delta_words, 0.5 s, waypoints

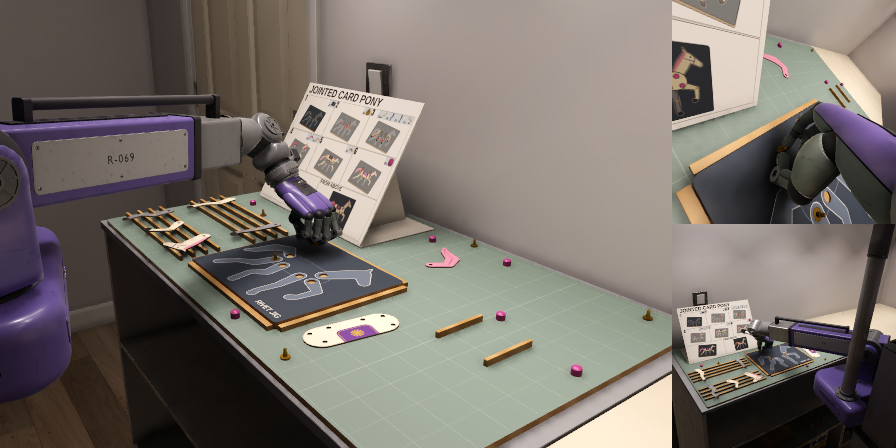R -38 426 1100, 0 100 0, 86 0 -52, 0, tips 18 37 104, 19 58 104, 7 34 78, -8 29 71, -17 31 63. Base. Camera 452, 0 33 94, 100 0 0

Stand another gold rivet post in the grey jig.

R left 5 up 27 near 94 cw 23t500502498i501497498m500500500r500500498l500500501 B500500500
